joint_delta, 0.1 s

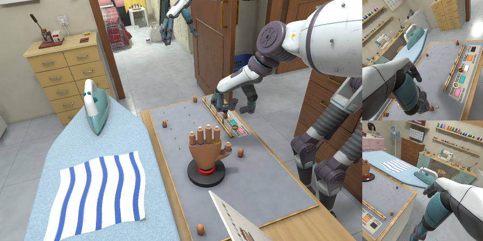R joints 76 76 -43 113 -94 63 -156, 662 -364 268, -6 25 -97, 97 24 0, 119, tips 21 -14 152, 30 130 154, 6 130 154. L joints 127 52 -115 127 58 -54 57, 615 119 148, -4 7 -100, -88 48 7, 19, tips 24 -31 133, 25 -86 135, 9 -54 93. Torso joints 479. Camera 873 660 573, -13 -79 -60, -97 23 -10

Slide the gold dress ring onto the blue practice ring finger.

R498500499500500499500500t500500500i500500500m500500500 L483492473476559629294499t500500500i500500500m500500500
